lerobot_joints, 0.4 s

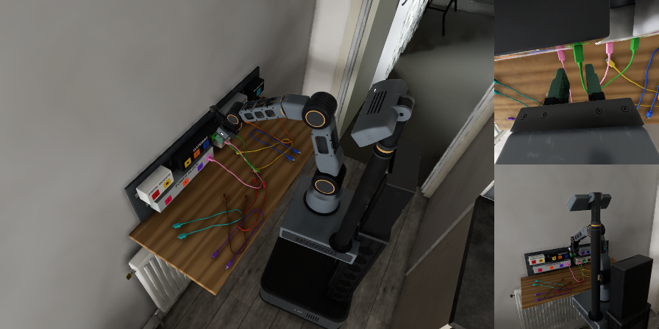R joints 3 10 109 -4 36 7, 544 -29 1093, 43 -6 -90, -13 -99 0, 30. Torso joints 528. Base. Camera 35 859 2099, 26 -59 -76, -92 -40 0
{"j1.pos": 2.6, "j2.pos": 10.4, "j3.pos": 108.6, "j4.pos": -3.7, "j5.pos": 35.6, "j6.pos": 7.5, "grip.pos": 31, "t1.pos": 528.1, "forward.pos": 0.0, "left.pos": 0.0, "turn_left.pos": 0.0}

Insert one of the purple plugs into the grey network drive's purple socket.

{"j1.pos": -6.1, "j2.pos": 3.1, "j3.pos": 115.5, "j4.pos": 1.6, "j5.pos": 36.2, "j6.pos": -3.0, "grip.pos": 31, "t1.pos": 528.1, "forward.pos": 0.0, "left.pos": 0.0, "turn_left.pos": 0.0}
